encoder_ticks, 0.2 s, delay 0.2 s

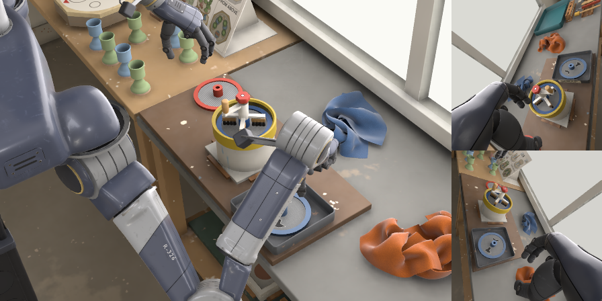R joints 73 54 -53 108 77 -98 -26, 423 -291 300, 0 0 -100, 71 70 0, 39, tips 15 20 124, 24 74 125, 7 74 125, -10 40 66, -21 39 60. L joints 65 100 -94 114 94 -45 6, 446 163 297, 1 0 -100, -72 69 -1, 60, tips 15 -9 124, 24 -84 125, 6 -84 126, -10 -40 66, -21 -39 60. Torso joints 652. Base. Camera -133 -1003 1253, 35 63 -70, 84 -54 -6
2875,2659,1447,3278,2928,938,1756,39,15,20,124,24,74,125,7,74,125,-10,40,66,-21,39,60,2790,3184,980,3343,3115,1535,2114,60,15,-9,124,24,-84,125,6,-84,126,-10,-40,66,-21,-39,60,652,0,0,2048

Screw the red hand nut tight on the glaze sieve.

2875,2658,1446,3277,2926,939,1755,39,15,20,124,24,73,125,7,74,125,-10,41,66,-21,39,60,2836,3202,986,3386,3080,1531,2196,60,15,-9,124,24,-84,125,6,-85,126,-10,-41,66,-21,-39,60,653,0,0,2048
